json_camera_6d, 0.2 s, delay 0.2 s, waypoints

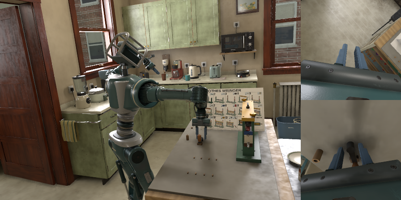R 326 239 1541, 0 100 -1, 93 -1 -37, 39. L 66 -245 2163, 69 63 35, 30 20 -93, 20. Base. Camera 655, -10 -97 -23
{"right": {"position": [0.326, 0.239, 1.541], "rotation": [0.371, 0.004, 0.929, 0.929, -0.006, -0.371], "gripper": 0.039}, "left": {"position": [0.066, -0.245, 2.163], "rotation": [0.661, -0.748, 0.052, 0.297, 0.198, -0.934], "gripper": 0.020}, "base": [0.000, 0.000, 0.000]}

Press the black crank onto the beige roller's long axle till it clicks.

{"right": {"position": [0.327, 0.246, 1.542], "rotation": [0.372, -0.008, 0.928, 0.928, -0.011, -0.372], "gripper": 0.039}, "left": {"position": [0.066, -0.245, 2.163], "rotation": [0.661, -0.748, 0.052, 0.297, 0.197, -0.934], "gripper": 0.020}, "base": [0.000, 0.000, 0.000]}
